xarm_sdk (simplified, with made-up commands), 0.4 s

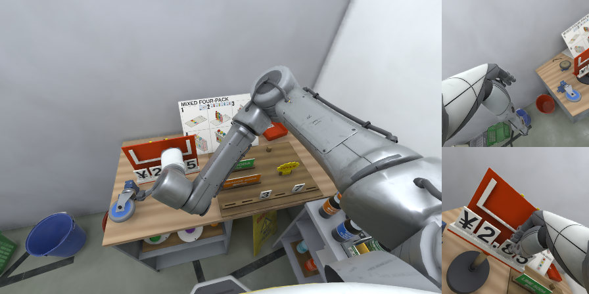R 543 74 1068, 37 -3 -93, 93 4 37, 0, tips 17 43 135, 25 57 137, 6 59 135, -12 57 131. L 418 531 1414, 0 0 -100, -100 0 0, 104, tips 9 10 133, 25 -112 135, 7 -113 135, -11 -113 131. Base. Head -12 48. Camera 132 -12 1608, 65 -14 -75, -21 -98 0
right.set_servo_cartesian([543.2, 73.7, 1067.7, 158.0, 2.4, 91.6])
right.set_gripper_position(0)
right.move_thumb(17.1, 42.6, 135.1)
right.move_index(24.9, 57.4, 136.6)
right.move_middle(6.1, 59.0, 135.4)
right.move_ring(-11.6, 57.4, 131.2)
left.set_servo_cartesian([418.4, 530.9, 1414.0, 179.9, -0.1, -90.0])
left.set_gripper_position(850)
left.move_thumb(8.8, 9.9, 133.1)
left.move_index(24.9, -112.5, 134.8)
left.move_middle(6.5, -112.6, 135.3)
left.move_ring(-11.3, -113.3, 131.3)
base.move(0.0, 0.0, 0.0)
head.move(-12.0, 48.1)

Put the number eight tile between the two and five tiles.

right.set_servo_cartesian([543.3, 69.4, 1065.4, 158.3, 0.3, 91.5])
right.move_thumb(15.2, 62.7, 128.1)
right.move_index(22.7, 44.5, 131.3)
right.move_middle(6.6, 55.4, 133.9)
right.move_ring(-11.4, 55.3, 130.4)
left.set_servo_cartesian([418.4, 530.0, 1414.3, 179.9, -0.1, -90.0])
